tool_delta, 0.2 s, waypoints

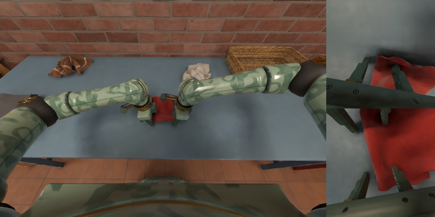R 54 481 264, -21 98 3, 0 -3 100, 53. L -53 482 263, 21 98 2, 1 -2 100, 53. Base. Head 0 56. Camera 497, 0 83 56, 100 0 0

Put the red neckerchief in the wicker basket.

R499499502501499500500 L500500502500501500500 B500500500
